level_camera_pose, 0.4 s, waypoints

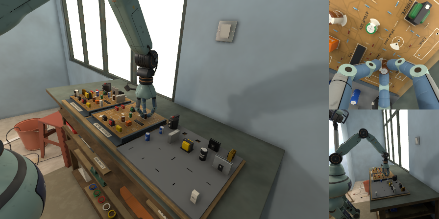R -59 340 662, 2 100 0, 69 -1 72, 13, tips 0 -14 146, 12 7 146, -13 7 146. Base. Camera 1197, 4 42 91, 100 -9 0
R485585415502600500569499572013t500500500i500500500m500500500 B500500500

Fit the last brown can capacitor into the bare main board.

R485585415502600500569499572022t500494500i506503500m495503500
